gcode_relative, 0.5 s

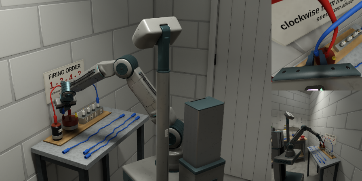R 633 345 147, 67 -2 -74, -1 -100 2, 16. Base. Camera -1043 820 850, 82 -47 -33, -50 -87 -2

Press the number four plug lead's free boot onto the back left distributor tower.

G91 G1 X-0.5 Y-0.2 Z-19.1 A0.0 B0.0 C0.0 S0.0
